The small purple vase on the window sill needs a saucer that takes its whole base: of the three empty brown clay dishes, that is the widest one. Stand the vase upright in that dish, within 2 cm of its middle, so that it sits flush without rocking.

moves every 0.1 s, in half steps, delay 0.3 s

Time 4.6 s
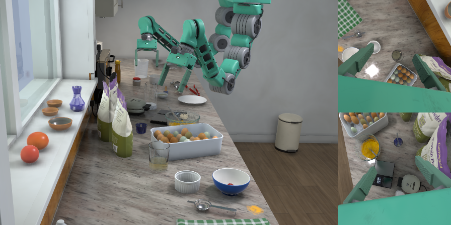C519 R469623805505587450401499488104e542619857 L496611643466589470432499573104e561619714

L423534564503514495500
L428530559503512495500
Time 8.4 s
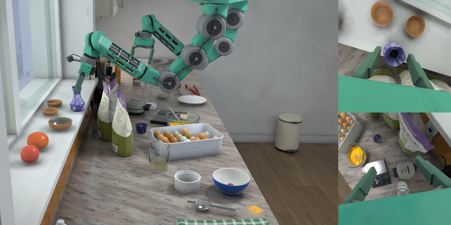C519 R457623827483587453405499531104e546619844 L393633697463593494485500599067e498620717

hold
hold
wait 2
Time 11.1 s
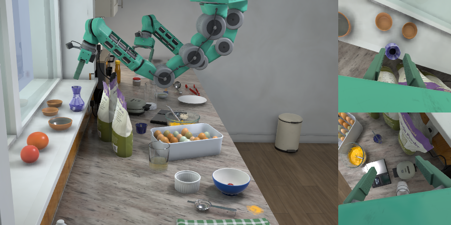C519 R457623827483587453405499531104e546619844 L393619697463593494485500599054e493615716

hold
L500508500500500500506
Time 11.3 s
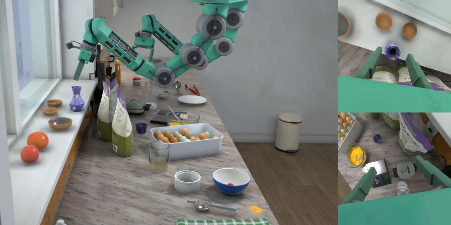C519 R457623827483587453405499531104e546619844 L393619697463593494485500599063e493615716

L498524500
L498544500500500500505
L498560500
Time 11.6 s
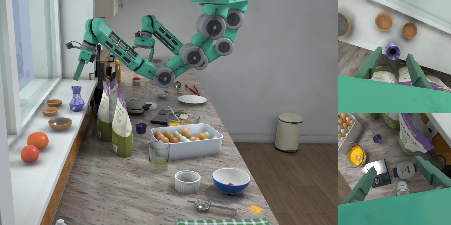C519 R457623827483587453405499531104e546619844 L393619697462593494485500599063e493615716

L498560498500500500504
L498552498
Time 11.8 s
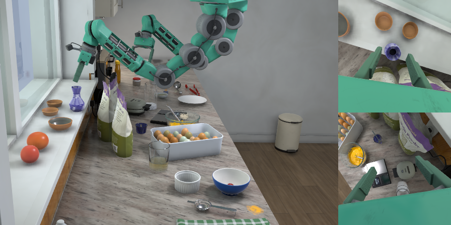C519 R457623827483587453405499531104e546619844 L393623697463593494485500599063e494616716

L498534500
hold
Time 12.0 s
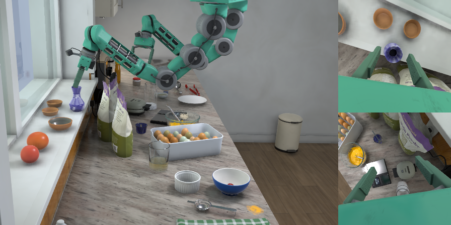C519 R457623827483587453405499531104e546619844 L393628697463593494485500599068e495617716

hold
hold
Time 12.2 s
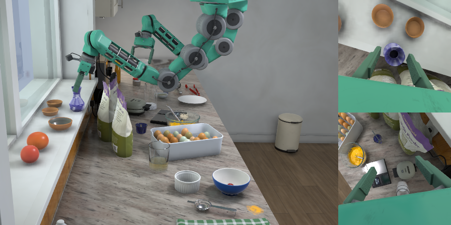C519 R457623827483587453405499531104e546619844 L393633697463593494484500599067e498620717

L500500500500500500471
hold
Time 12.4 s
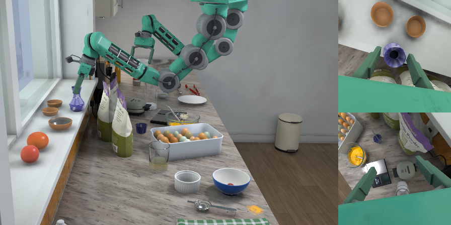C519 R457623827483587453405499531104e546619844 L393634697463593494485500599067e498620717

hold
hold
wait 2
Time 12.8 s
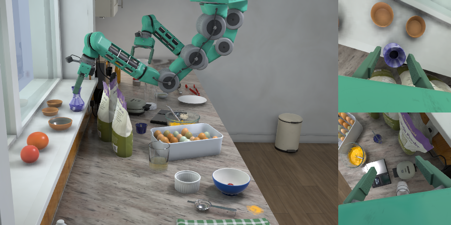C519 R457623827483587453405499531104e546619844 L393634697463593494485500599067e498620717

hold
hold
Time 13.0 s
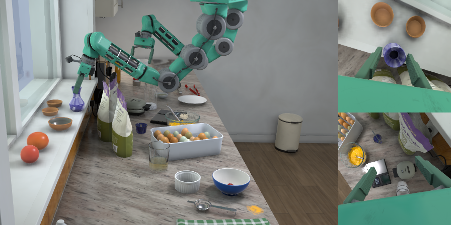C519 R457623827483587453405499531104e546619844 L393634697463593494485500599053e498620717

hold
hold
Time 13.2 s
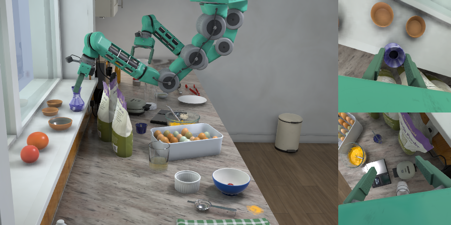C519 R457623827483587453405499531104e546619844 L393634697463593494485500599047e498620717

L500492500
L500478500
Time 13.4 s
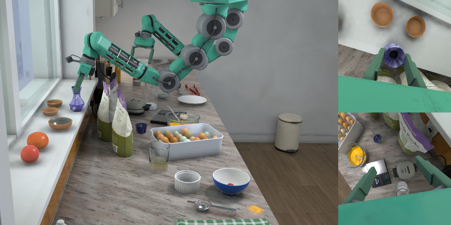C519 R457623827483587453405499531104e546619844 L393634697463593494485500599047e498620717

L498458500
L498440500
L498436500
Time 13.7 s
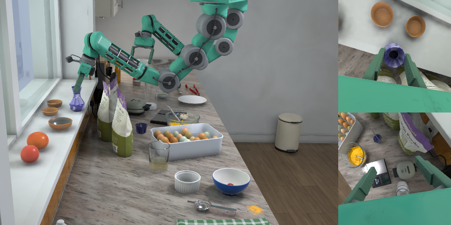C519 R457623827483587453405499531104e546619844 L393632697463593494485500599047e497619717

L500448500
L500468500
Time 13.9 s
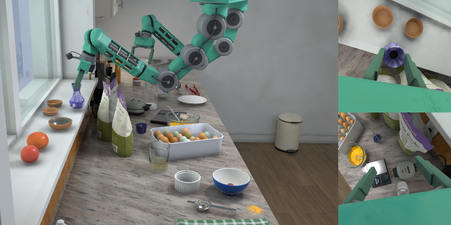C519 R457623827483587453405499531104e546619844 L393629697463593494485500599047e497619716

L500486500
hold
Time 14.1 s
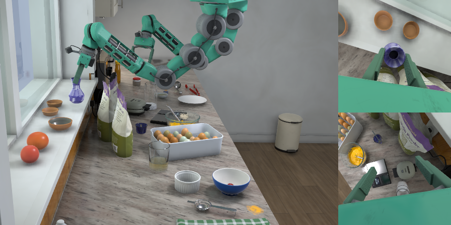C519 R457623827483587453405499531104e546619844 L392621697463593494485500599047e493615716

hold
L500496482500498500500
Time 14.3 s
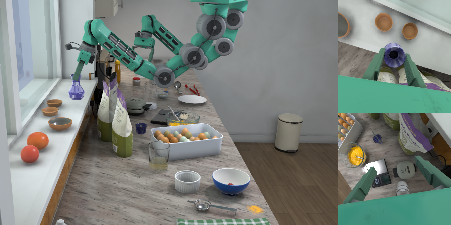C519 R457623827483587453405499531104e546619844 L392619697463593494485500599047e493615716

L498494461500496500500
L495490434500492500500
L493490415500490500500
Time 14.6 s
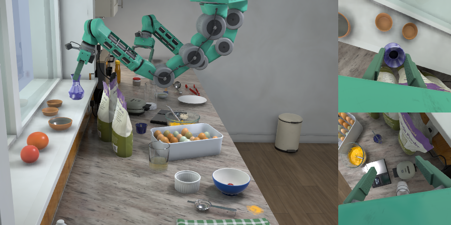C519 R457623827483587453405499531104e546619844 L392619697463593494485500599047e492614716

L495490399500488500500
L494492391500486502500
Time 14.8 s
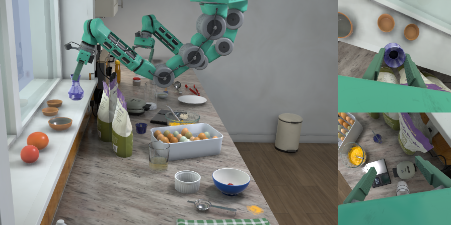C519 R457623827483587453405499531104e546619844 L392619692463593494483500599047e491613713

L494496391500486502500
L494498391500486500500
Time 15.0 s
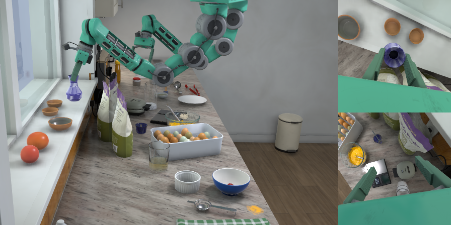C519 R457623827483587453405499531104e546619844 L391618682464593492479500598047e490610709

L494498391498486500500
L494498391498486502500
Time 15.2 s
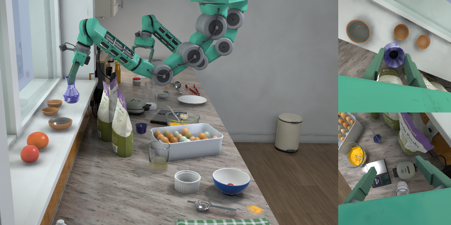C519 R457623827483587453405499531104e546619844 L391617671464593491474500597047e489608704

L495508399500490502500
L496512411500492502500
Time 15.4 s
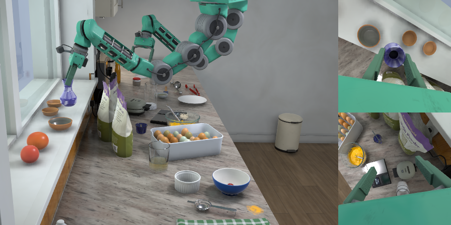C519 R457623827483587453405499531104e546619844 L390617660465593489470500595047e488604699

L497518434500494500500
L496516458
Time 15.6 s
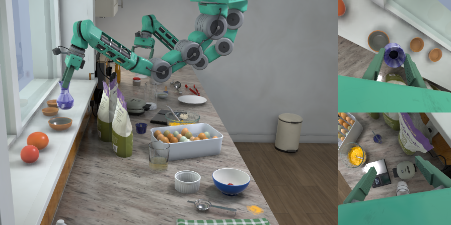C519 R457623827483587453405499531104e546619844 L390617649465593487465500594047e487601695

L498512481
hold
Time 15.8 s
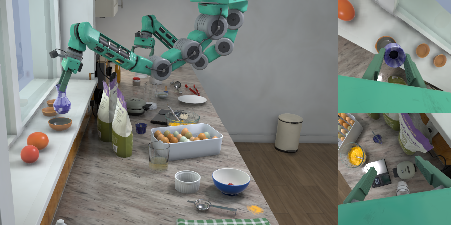C519 R457623827483587453405499531104e546619844 L390619642465593487463500593047e487600693

hold
hold
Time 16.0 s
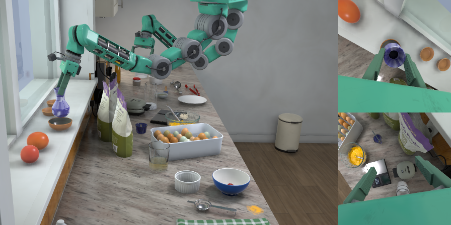C519 R457623827483587453405499531104e546619844 L389621637465593486462500593047e486598691

hold
L498516500
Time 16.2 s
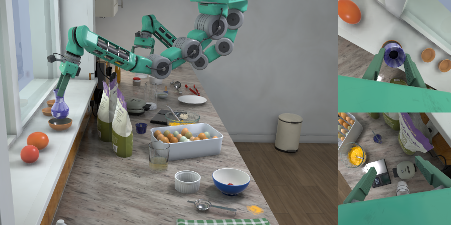C519 R457623827483587453405499531104e546619844 L389621637465593486462500593047e487598691

L498536500
L500550500
L500546500
